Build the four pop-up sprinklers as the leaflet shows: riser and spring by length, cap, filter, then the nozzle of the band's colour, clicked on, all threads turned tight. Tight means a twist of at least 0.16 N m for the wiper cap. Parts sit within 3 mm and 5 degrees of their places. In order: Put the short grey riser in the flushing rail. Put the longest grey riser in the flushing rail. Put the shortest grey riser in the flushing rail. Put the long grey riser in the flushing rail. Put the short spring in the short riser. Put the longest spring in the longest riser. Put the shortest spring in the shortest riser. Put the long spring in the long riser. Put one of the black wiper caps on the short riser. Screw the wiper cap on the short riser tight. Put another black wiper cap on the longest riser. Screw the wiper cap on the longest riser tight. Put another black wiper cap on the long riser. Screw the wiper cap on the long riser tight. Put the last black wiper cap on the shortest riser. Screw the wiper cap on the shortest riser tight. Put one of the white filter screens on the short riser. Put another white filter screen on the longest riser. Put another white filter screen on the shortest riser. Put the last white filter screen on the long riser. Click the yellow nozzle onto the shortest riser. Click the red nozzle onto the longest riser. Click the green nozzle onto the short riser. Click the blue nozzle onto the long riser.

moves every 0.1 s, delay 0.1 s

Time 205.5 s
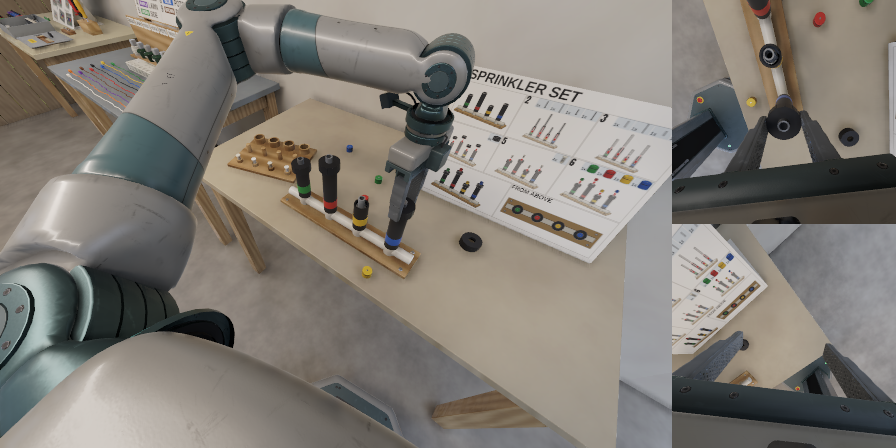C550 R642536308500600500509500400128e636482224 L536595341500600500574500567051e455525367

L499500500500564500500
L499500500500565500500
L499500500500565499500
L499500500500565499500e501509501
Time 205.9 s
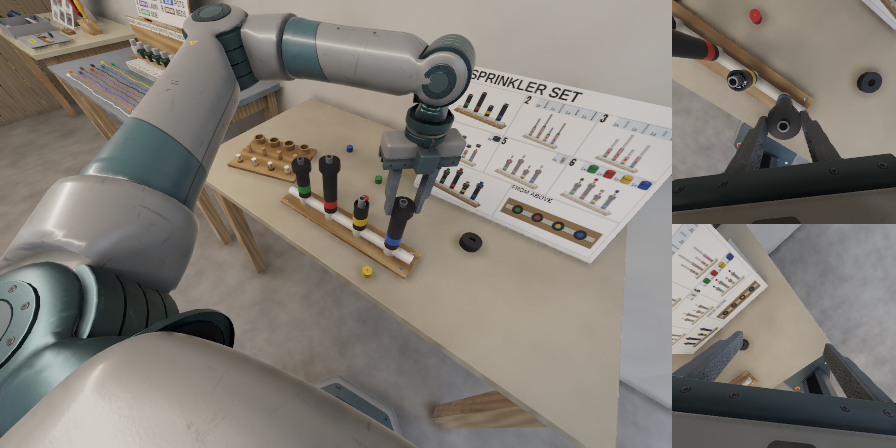C550 R642536308500600500509500400128e636482224 L536595341500600500600500498051e455529368

L499500500500565500500
L499500500500565500500
L500500500500565500500
L500500499500565500500
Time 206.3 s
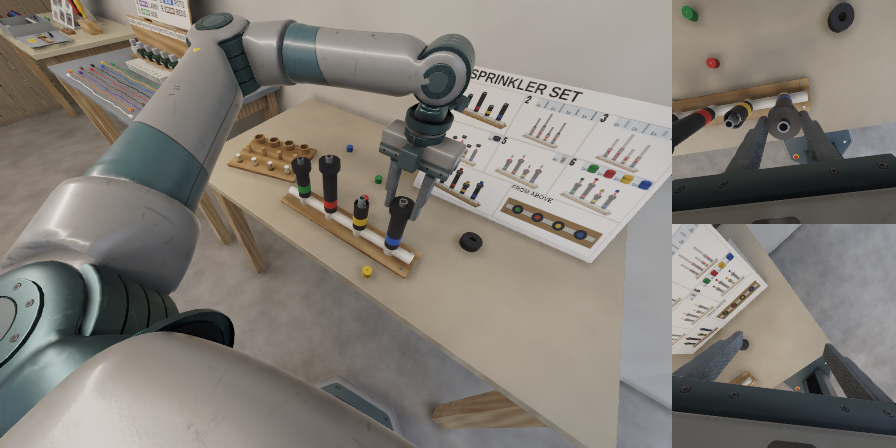C550 R642536308500600500509500400128e636482224 L535595341500600500570500428051e455531368

L500500499500565500500
L500500499500565500500e502508501
L500500499499565500500
L500500499499565500500
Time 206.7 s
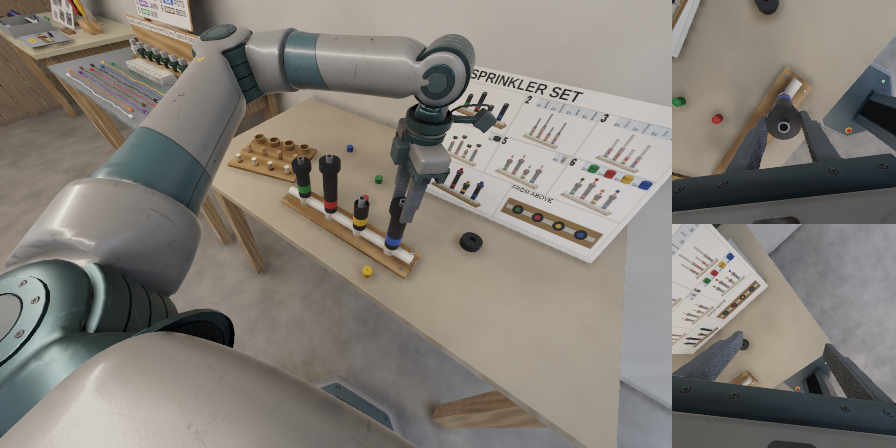C550 R642536308500600500509500400128e637482224 L536596341500600500500500400051e456535368

L500500499500565500500
L500500499499565500500
L500500498499565500500e501508501
L500500498499565500500
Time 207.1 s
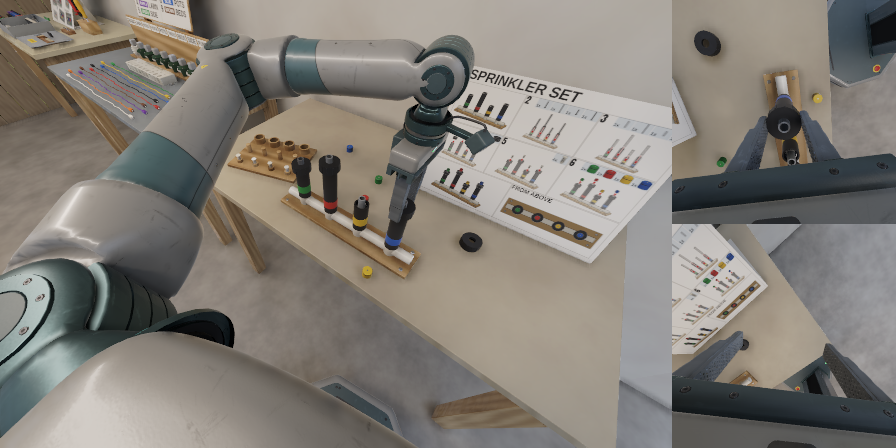C550 R642536308500600500509500400128e637482224 L536596341500600500430500428051e456538369

L500500498499566500500
L500500498500566500500
L499500498500565500500
L499500498500565500500e502506500
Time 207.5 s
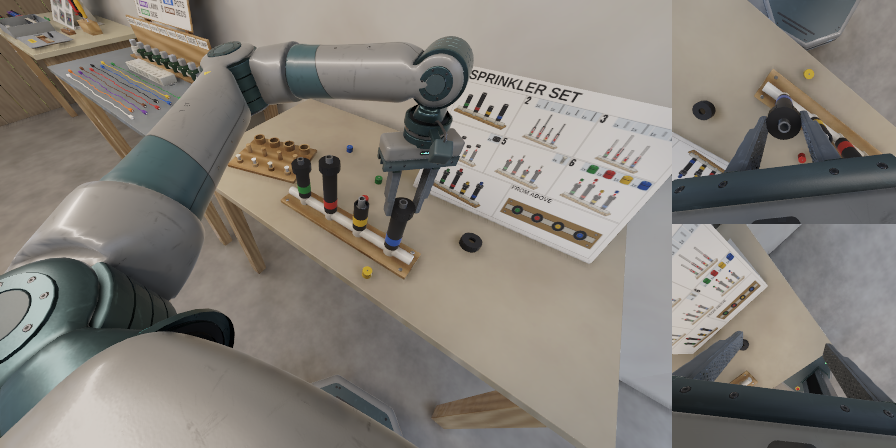C550 R642536308500600500509500400128e637482224 L536596341500600500400500498051e456541369

L499500498500565501500
L499500498500565501500
L499500498500565501500
L499500498500565501500
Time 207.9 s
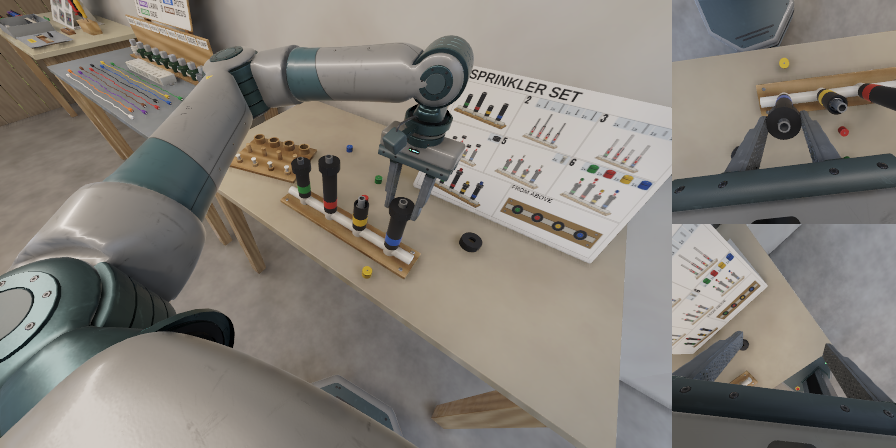C550 R642536308500600500509500400128e636482224 L536596341500600500427500568051e457542369

L499500498500554501500
L498500498500533500500
L498500499500514500500
hold
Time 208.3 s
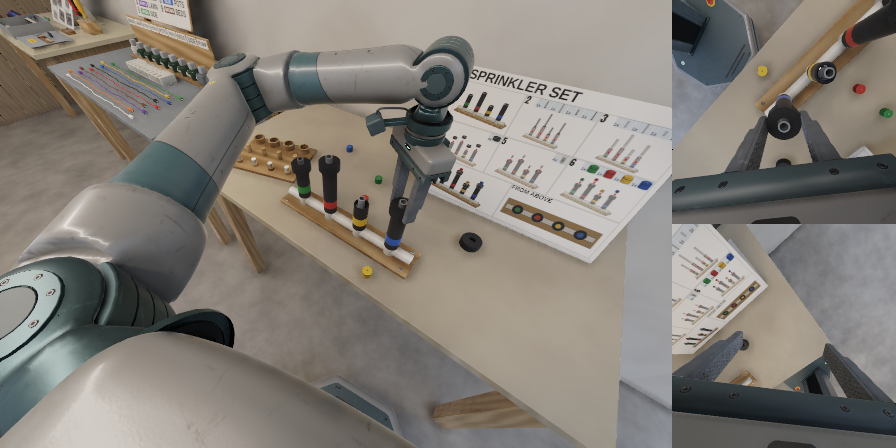C550 R642536308500600500509500400128e636482224 L536596341500600500475500597051e457545369

hold
hold
L498500499500500500515
hold
hold
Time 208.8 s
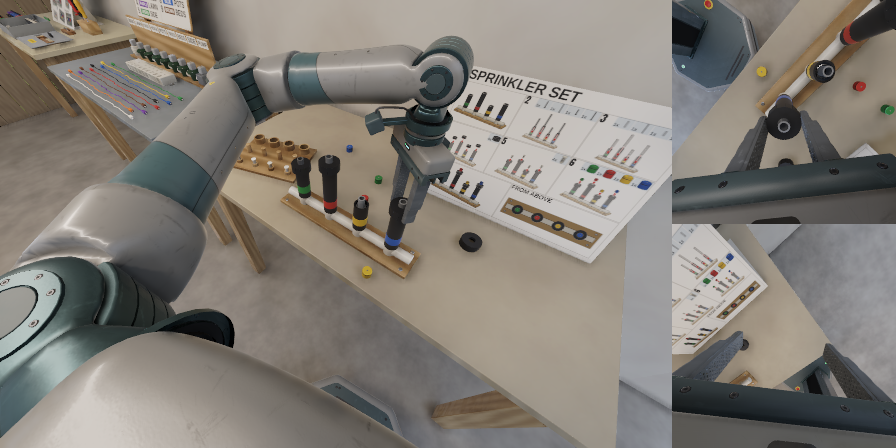C550 R642536308500600500509500400128e636482224 L536596341500600500477500597051e457545369

L499499499
L499499499500488500500
L499499499500468500500e499495500
L499499499500449500500
